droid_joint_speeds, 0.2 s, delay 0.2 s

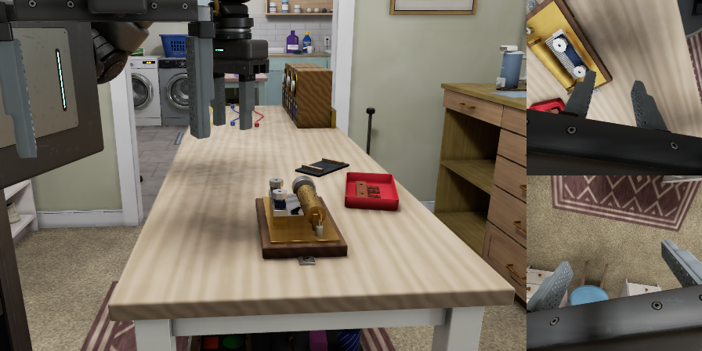R joints 146 28 -134 101 -70 44 -164, 500 -291 240, 0 0 -100, 71 71 0, 110. L joints 138 13 -117 117 -56 35 -98, 431 101 173, 0 0 -100, -94 35 0, 45. Torso joints 635. Camera 700 -572 307, -29 91 -30, 95 31 0

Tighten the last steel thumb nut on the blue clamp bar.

done
